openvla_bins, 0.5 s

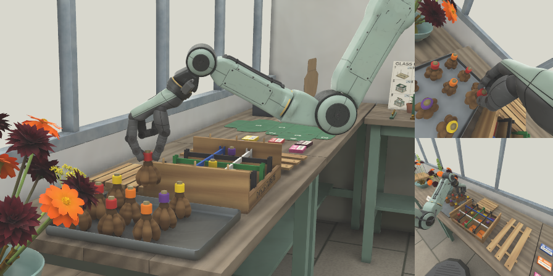R -144 37 1392, -3 98 19, -98 -6 17, 15, tips 19 38 149, 31 72 151, 8 71 149, -13 48 73. Base. Camera 467, 1 -98 -20

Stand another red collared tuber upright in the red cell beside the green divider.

188 79 157 128 108 124 1 129 129 128 128 128 128 128 127 128 128 130 125 128 128 128
